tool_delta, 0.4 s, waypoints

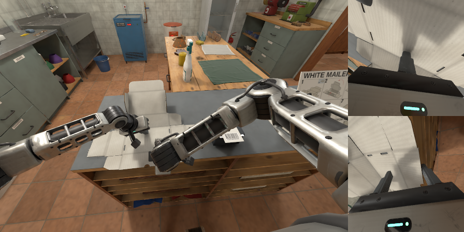R -55 482 246, -16 88 45, 4 47 -88, 77. L -135 486 369, 26 88 39, -94 33 -10, 0. Base. Head -10 46. Camera 503, 0 72 70, 100 0 0

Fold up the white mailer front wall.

R497478476488493504475 L508507512498502500503 B500500500
